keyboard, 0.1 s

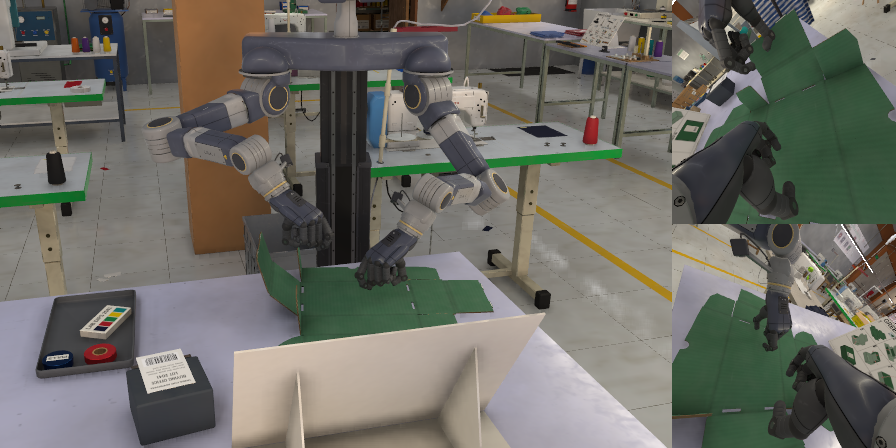R -61 616 1422, 4 100 -1, 91 -4 -42, 23, tips 16 20 107, 16 73 108, 7 43 74, -10 40 66, -21 39 60. L 101 708 1429, 0 100 0, 89 0 46, 30, tips 14 -16 110, 16 -78 109, 6 -44 75, -10 -40 66, -21 -39 60. Base. Camera 732, 0 36 93, 100 0 0

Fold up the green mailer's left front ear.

R> d18 f12 w1 e6 j1 z8 thumb 0 -2 2 index 0 2 3 L> d11 r7 w10 e1 j1 thumb 1 0 -1 index 1 -1 -1
